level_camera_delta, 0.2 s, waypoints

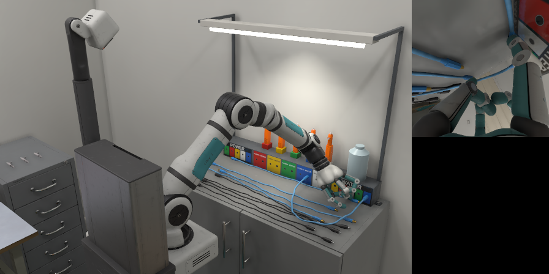R 484 832 1301, 49 75 -45, 55 -67 -50, 39, tips 0 28 100, 82 -30 148, 16 22 108, -16 22 108, -14 -5 146. Base. Camera 875, -1 39 92, 100 3 0

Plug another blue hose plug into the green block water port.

R500507503t500500500i506503498m500500500r500500500l500500500 B500500500
